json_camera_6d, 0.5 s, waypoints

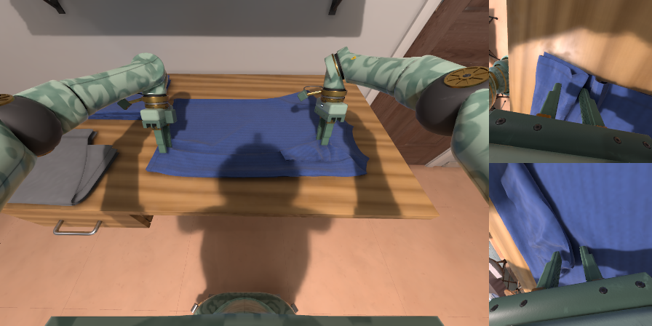R 256 -80 582, 0 86 51, 0 -51 86, 33. L -250 -52 561, 0 90 43, 1 -43 90, 32. Base. Head 0 54. Camera 1210, 0 -58 -81
{"right": {"position": [0.256, -0.080, 0.582], "rotation": [-1.000, -0.003, 0.001, 0.002, -0.507, 0.862], "gripper": 0.033}, "left": {"position": [-0.250, -0.052, 0.561], "rotation": [-1.000, -0.005, 0.007, 0.009, -0.430, 0.903], "gripper": 0.032}, "base": [0.000, 0.000, 0.000], "head": [-0.001, 0.948]}

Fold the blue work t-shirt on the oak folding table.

{"right": {"position": [0.256, -0.090, 0.579], "rotation": [-1.000, -0.003, 0.001, 0.002, -0.522, 0.853], "gripper": 0.033}, "left": {"position": [-0.252, -0.059, 0.561], "rotation": [-1.000, -0.004, 0.007, 0.008, -0.444, 0.896], "gripper": 0.035}, "base": [0.000, 0.000, 0.000], "head": [-0.001, 0.946]}
